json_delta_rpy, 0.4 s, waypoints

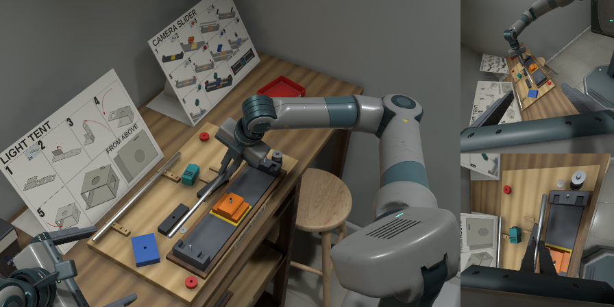R 544 -487 910, 35 -4 -94, -93 11 -35, 10. L 528 16 1153, -8 -78 -62, -81 41 -41, 128. Base. Camera 92 439 1983, 31 -65 -70, -90 -43 0

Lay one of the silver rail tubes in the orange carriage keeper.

{"right": {"position": {"x": -23.2, "y": -7.4, "z": -5.5}, "rotation": {"roll": 0.3, "pitch": 0.5, "yaw": 0.1}, "grip": 0.00}, "left": {"position": {"x": 0.8, "y": 0.3, "z": -0.4}}}
